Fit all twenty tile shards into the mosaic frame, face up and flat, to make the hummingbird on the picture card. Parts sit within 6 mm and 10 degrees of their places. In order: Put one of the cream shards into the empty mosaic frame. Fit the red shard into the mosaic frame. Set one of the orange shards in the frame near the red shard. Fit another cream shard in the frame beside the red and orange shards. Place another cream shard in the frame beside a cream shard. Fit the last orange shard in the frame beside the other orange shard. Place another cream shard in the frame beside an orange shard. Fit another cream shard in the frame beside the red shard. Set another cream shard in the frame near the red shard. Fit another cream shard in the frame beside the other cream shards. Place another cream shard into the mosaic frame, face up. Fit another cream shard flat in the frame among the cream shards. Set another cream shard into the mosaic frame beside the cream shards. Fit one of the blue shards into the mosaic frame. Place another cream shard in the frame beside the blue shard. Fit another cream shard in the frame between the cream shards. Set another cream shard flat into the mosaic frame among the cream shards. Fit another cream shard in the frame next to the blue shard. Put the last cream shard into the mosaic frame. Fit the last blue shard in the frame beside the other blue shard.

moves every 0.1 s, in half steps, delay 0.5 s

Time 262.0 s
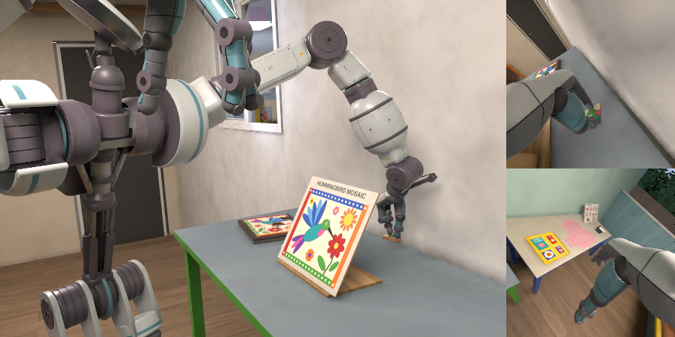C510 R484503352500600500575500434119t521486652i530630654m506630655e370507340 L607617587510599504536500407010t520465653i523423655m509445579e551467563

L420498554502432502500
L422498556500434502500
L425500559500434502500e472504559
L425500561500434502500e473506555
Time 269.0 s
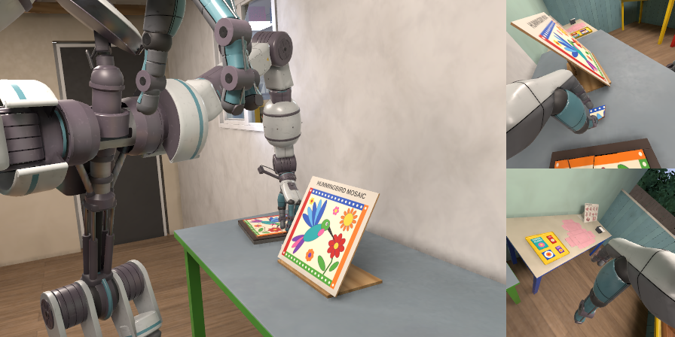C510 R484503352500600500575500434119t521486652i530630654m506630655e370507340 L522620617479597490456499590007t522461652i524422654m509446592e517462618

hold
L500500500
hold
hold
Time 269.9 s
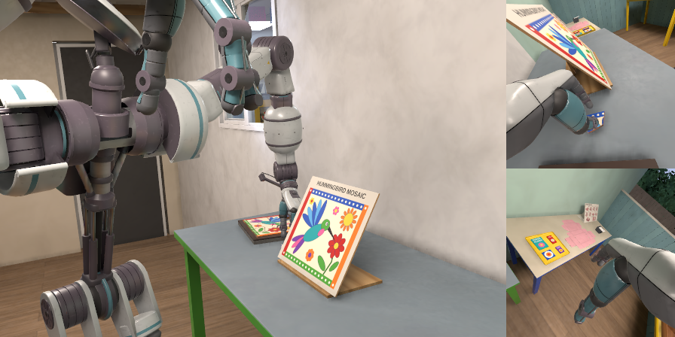C510 R484503352500600500575500434119t521486652i530630654m506630655e370507340 L522625613478597489454500589012t522465653i523419655m509446593e518465619

L500510500
L500504500
L500502500
hold
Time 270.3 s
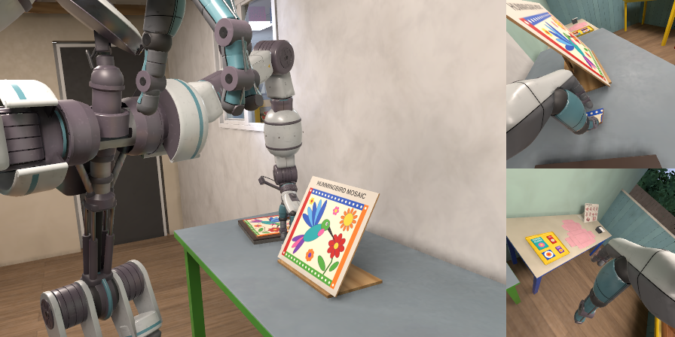C510 R484502352500600500575500434119t521486652i530630654m506630655e370507340 L522630614479597489456501590012t522465653i523419655m509446593e519470621

hold
Lt499497500i500503500
Lt500494500i501506500
hold
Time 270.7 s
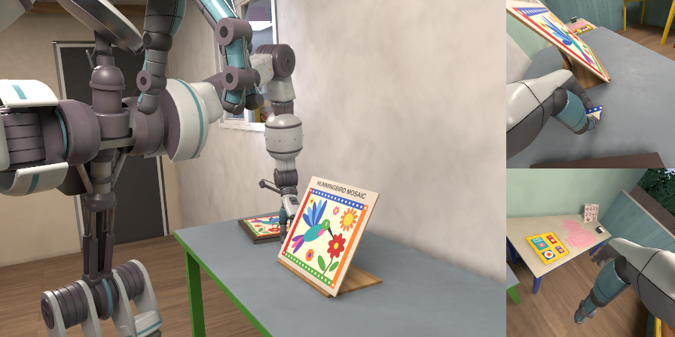C510 R484502352500600500575500434119t521486652i530630654m506630655e370507340 L522632614478597489456500590012t522465653i523419655m509446593e519472622

Lt500493500i501507500
Lt499494500i500507500
Lt499498499i500503499
Lt500491497i501509497m500500498
Lt501484494i503515494m500501496
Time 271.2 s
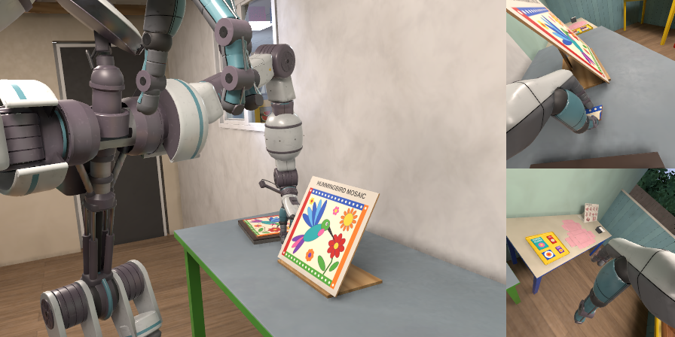C510 R484503352500600500575500434119t521486652i530630654m506630655e370507340 L522632614478597489456500590007t522462654i524423655m509446593e519471622

Lt501479493i503520492
L500498500i503520493m500500496
L500488500m500500496
L500476500m500500496
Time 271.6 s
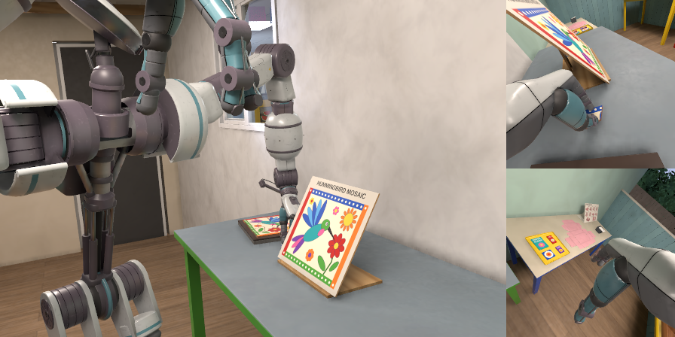C510 R484503352500600500575500434119t521486652i530630654m506630655e370507340 L522631614478597489456500590005t522461654i524425656m509446593e519471622

L500468500m500500496
L500470500
L500476498m500500496
L500486500
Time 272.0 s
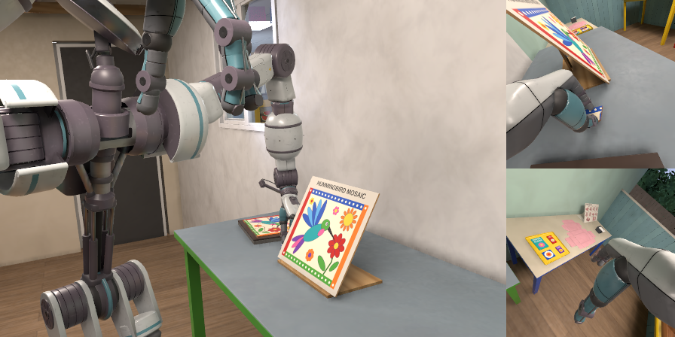C510 R484503352500600500575500434119t521486652i530630654m506630655e370507340 L522631614478597489456500590005t520461653i524425655m509446588e519470621

Lm500500497
Lm500499498
hold
Lm500498498
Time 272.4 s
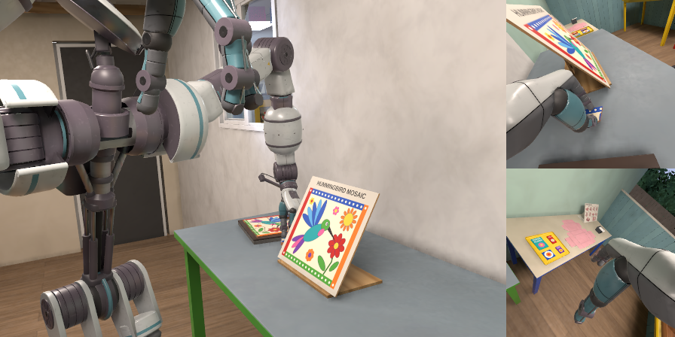C510 R484503352500600500575500434119t521486652i530630654m506630655e370507340 L522624614479597489456500590005t520461653i524425655m509446583e518465619

L501490506500496500500
L502478517500490500500
L503466542500476500500
L505462567500462502500
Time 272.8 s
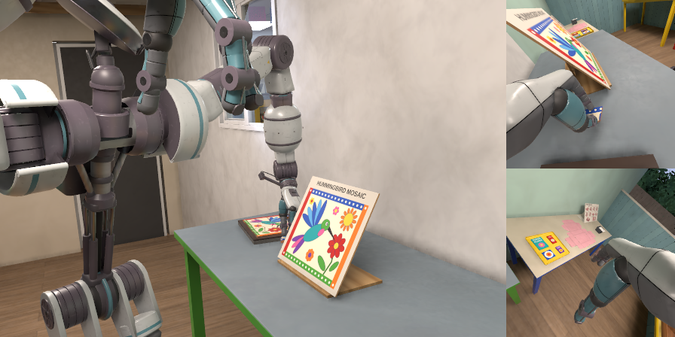C510 R484502352500600500575500434119t521486652i530630654m506630655e370507340 L522624614478597489456500590005t520461653i524425655m509445580e517465619

L506472590500448502500
L505486602500440502500
L506496608498438500500
L506500610498438500500
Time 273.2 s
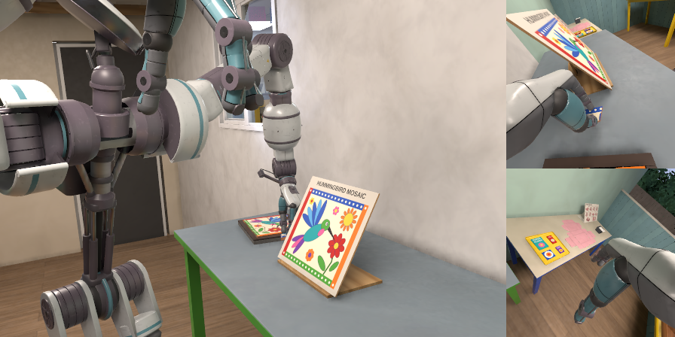C510 R484503352500600500575500434119t521486652i530630654m506630655e370507340 L522620618479597487448500586006t520461653i524425655m509444579e516462618

L504502608500438500500
L505502606500436502500
L505502606500436500500
L504502608502438500500
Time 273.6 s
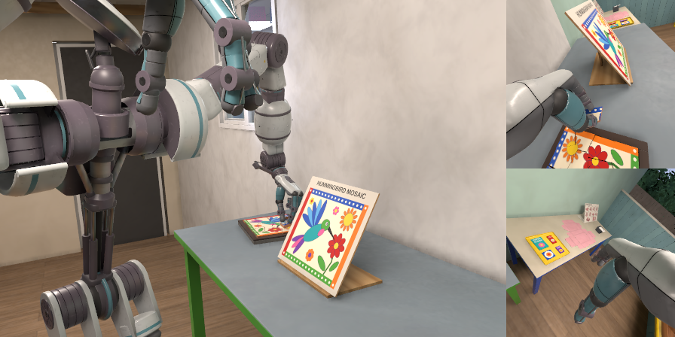C510 R484503352500600500575500434119t521486652i530630654m506630655e369507340 L524615638485596478418500558006t520460653i524425655m509444579e513463622

L503504605500438500500
L502506599500440500500
L503514585502448500500
L503520568502458500500
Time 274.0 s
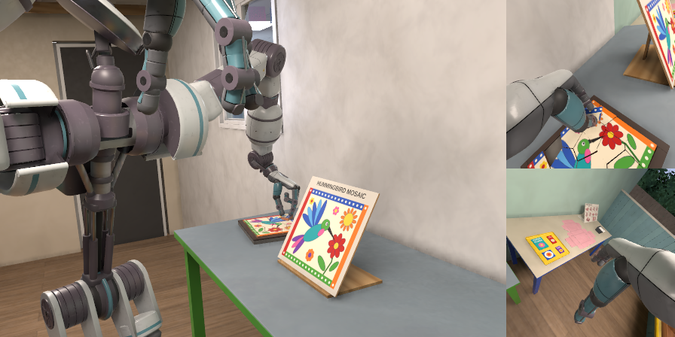C510 R484502352500600500575500434119t521486652i530630654m506630655e370507340 L525615658494596472402499521006t520460653i524425655m509444579e512468626

L500528545502470500500
L502528527502482498500
L500524510
L500516502
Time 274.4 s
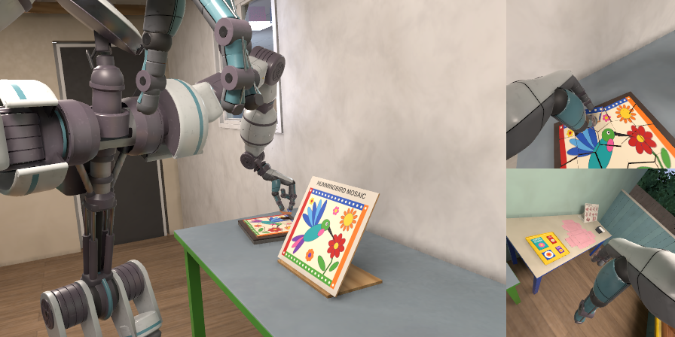C510 R484502352500600500575500434119t521486652i530630654m506630655e370507340 L527616681507595471404499473006t520460653i524425655m509444579e511476630

L500508500
hold
hold
hold
